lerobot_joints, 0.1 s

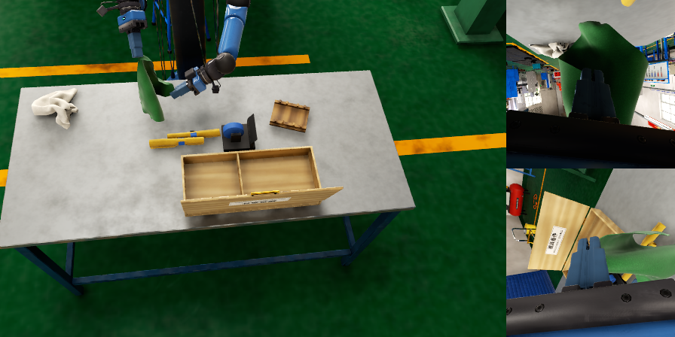R joints -1 5 144 1 -95 -123, 523 -202 1263, 81 4 -59, -47 -56 -68, 2. L joints -18 10 84 57 -70 -91, 508 -104 1027, 13 -87 -48, 96 -1 27, 2. Torso joints 836. Base. Camera 1534 -88 2312, -46 15 -88, 18 98 8
{"right_j1.pos": -1.2, "right_j2.pos": 4.8, "right_j3.pos": 144.1, "right_j4.pos": 1.0, "right_j5.pos": -95.0, "right_j6.pos": -123.0, "right_grip.pos": 2, "left_j1.pos": -17.5, "left_j2.pos": 10.0, "left_j3.pos": 84.0, "left_j4.pos": 57.2, "left_j5.pos": -69.6, "left_j6.pos": -91.0, "left_grip.pos": 2, "t1.pos": 836.0, "forward.pos": 0.0, "left.pos": 0.0, "turn_left.pos": 0.0}

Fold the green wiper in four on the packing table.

{"right_j1.pos": -4.8, "right_j2.pos": 4.8, "right_j3.pos": 143.8, "right_j4.pos": -9.2, "right_j5.pos": -95.3, "right_j6.pos": -116.5, "right_grip.pos": 0, "left_j1.pos": -18.2, "left_j2.pos": 9.4, "left_j3.pos": 88.1, "left_j4.pos": 52.5, "left_j5.pos": -70.0, "left_j6.pos": -87.5, "left_grip.pos": 0, "t1.pos": 836.0, "forward.pos": 0.0, "left.pos": 0.1, "turn_left.pos": 0.0}
